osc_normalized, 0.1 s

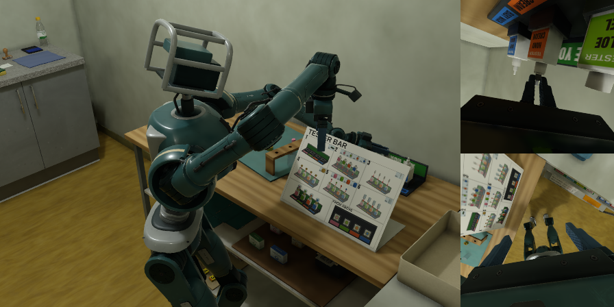R 414 -50 446, 0 0 -100, 0 -100 0, 110. L 701 454 121, 95 2 -31, -2 100 0, 11. Base. Camera 341 -1232 1073, -13 86 -50, 99 13 -4

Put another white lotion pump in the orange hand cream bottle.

[0.000, 0.000, 0.000, 0.000, 0.000, 0.000, -1.00, 0.000, 0.000, -0.008, 0.000, 0.000, 0.000, 1.00, 0.000, 0.000, 0.000]
